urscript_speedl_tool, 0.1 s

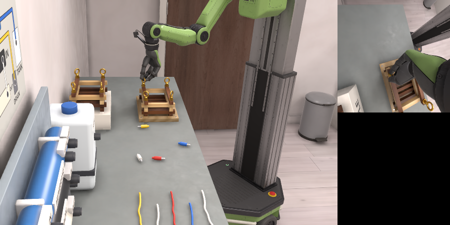R -85 659 1729, -39 80 -46, 55 60 58, 5, tips 16 35 125, 22 55 126, 4 54 125, -10 40 66. Base. Camera 784, 2 43 90, 100 -5 0

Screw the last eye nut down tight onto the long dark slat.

speedl(in_tool([0.005, -0.001, -0.012, -0.01, -0.11, -0.14]), a=5)
rq_move(255)
set_thumb([0.030, -0.030, 0.010])
set_index([0.010, 0.040, 0.020])
set_middle([0.000, -0.010, -0.010])
set_ring([0.000, 0.000, 0.000])
set_base([0.000, 0.000, 0.00])
